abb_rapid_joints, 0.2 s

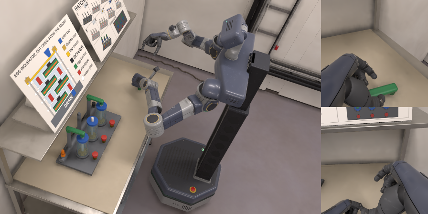R joints 41 68 -50 122 53 -93 86, 472 -81 1113, 18 62 -76, 96 -27 1, 42, tips 15 7 125, 15 87 125, 6 43 74, -10 40 66, -22 39 59. L joints 44 77 -104 107 51 -30 81, 465 -20 923, -13 -63 -77, -97 22 -2, 22, tips 15 -21 124, 16 -73 126, 6 -44 74, -10 -40 66, -22 -39 60. Torso joints 556. Base. Camera 183 1396 2344, 6 -66 -75, -94 -28 17
T_ROB_R: MoveAbsJ [40.5,67.6,-50.2,122.3,52.6,-92.8,86.0], vmax, fine, tool0;
T_ROB_R: g_MoveTo 42.5;
T_ROB_R: Set_thumb [15.1,7.4,124.7];
T_ROB_R: Set_index [14.7,86.6,125.3];
T_ROB_R: Set_middle [6.3,43.2,74.1];
T_ROB_R: Set_ring [-9.7,40.4,65.8];
T_ROB_R: Set_little [-21.7,39.2,59.1];
T_ROB_L: MoveAbsJ [43.5,77.2,-104.1,107.0,51.1,-30.2,81.0], vmax, fine, tool0;
T_ROB_L: g_MoveTo 21.8;
T_ROB_L: Set_thumb [14.9,-21.3,124.4];
T_ROB_L: Set_index [15.5,-72.5,125.6];
T_ROB_L: Set_middle [6.0,-43.5,74.0];
T_ROB_L: Set_ring [-9.8,-40.3,66.3];
T_ROB_L: Set_little [-21.6,-38.6,59.9];
Set_torso [555.8];
Set_base [0.0,0.0,0.0];

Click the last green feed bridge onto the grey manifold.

T_ROB_R: g_MoveTo 42.3;
T_ROB_R: Set_thumb [15.1,7.6,124.6];
T_ROB_R: Set_index [14.8,86.8,125.3];
T_ROB_R: Set_middle [6.3,43.7,73.6];
T_ROB_R: Set_ring [-9.7,40.4,65.0];
T_ROB_R: Set_little [-21.5,39.3,59.2];
T_ROB_L: MoveAbsJ [43.4,77.3,-104.1,107.0,51.3,-30.2,80.9], vmax, fine, tool0;
T_ROB_L: g_MoveTo 20.9;
T_ROB_L: Set_thumb [14.9,-22.8,124.4];
T_ROB_L: Set_index [15.0,-70.9,125.6];
T_ROB_L: Set_middle [6.0,-43.7,73.9];
T_ROB_L: Set_ring [-9.8,-40.5,65.9];
T_ROB_L: Set_little [-21.4,-38.6,60.0];
Set_base [0.1,0.2,0.0];
